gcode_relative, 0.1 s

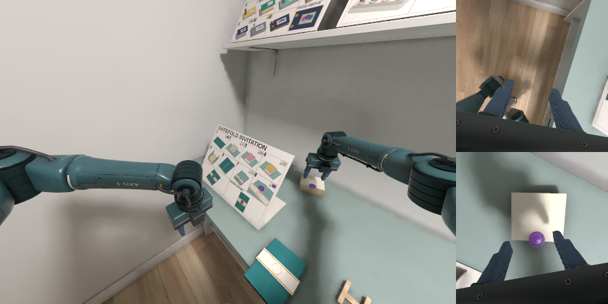R 662 -389 94, 22 -4 -97, -20 -98 0, 64. L 408 109 114, 14 10 -98, 63 -77 1, 56. Base. Camera 120 1 534, 87 0 -50, 0 -100 0

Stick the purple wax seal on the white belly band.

M100 (base) -0.3 -0.1 -0.1
